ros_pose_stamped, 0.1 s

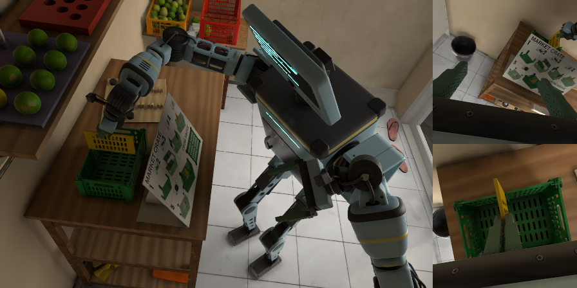R 636 -370 216, 36 -26 -90, -59 -81 0, 4. L 365 209 444, 66 -45 -61, -42 -88 20, 110. Base. Camera 776 458 1145, -40 -50 -77, -85 52 10
right_pose: {position: {x: 0.6360, y: -0.3703, z: 0.2160}, orientation: {x: 0.926, y: -0.302, z: 0.216, w: 0.070}}
right_gripper: {position: 0.0039}
left_pose: {position: {x: 0.3654, y: 0.2090, z: 0.4437}, orientation: {x: 0.883, y: -0.152, z: 0.403, w: 0.185}}
left_gripper: {position: 0.1100}
base: {forward: 0.0000, left: 0.0000, turn_left: 0.000}

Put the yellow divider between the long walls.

right_pose: {position: {x: 0.6360, y: -0.3704, z: 0.2039}, orientation: {x: 0.927, y: -0.299, z: 0.216, w: 0.066}}
right_gripper: {position: 0.0000}
left_pose: {position: {x: 0.3655, y: 0.2089, z: 0.4436}, orientation: {x: 0.883, y: -0.152, z: 0.403, w: 0.185}}
base: {forward: -0.0001, left: -0.0001, turn_left: 0.000}
